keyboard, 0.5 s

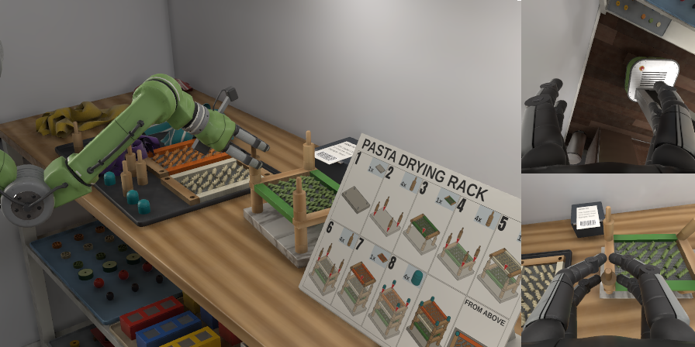R -41 649 1559, 71 62 35, 44 0 -90, 2, tips 18 -9 147, 18 9 147, -18 20 147, -18 -19 147. L -946 735 1898, 0 100 0, 81 0 -58, 126, tips 18 74 147, 18 -74 147, -18 -74 147, -18 74 147. Base. Camera 803, -2 41 91, 100 5 0

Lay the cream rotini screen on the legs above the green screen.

R> r36 e1 z124 thumb 0 -62 -10 index 0 63 -10 middle 0 54 -8 ring 0 -55 -8
